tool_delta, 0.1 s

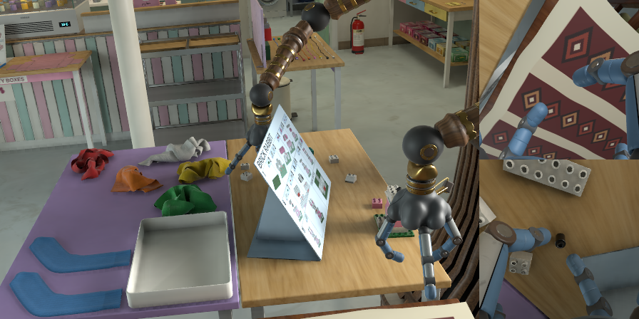R 28 873 1858, 0 100 0, 32 0 -95, 37, tips 0 -29 179, 145 0 158, 0 28 179, -146 0 157. L 342 752 1056, 0 100 0, 100 0 -9, 53, tips 0 36 166, 146 0 158, 0 -36 166, -146 0 158. Base. Camera 909, -3 41 91, 100 8 0

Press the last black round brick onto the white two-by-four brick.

R500499512500500500491t500505500i500500500m500494499r501500501 L500500500t500500500i500500500m500500499r500500501 B500500500
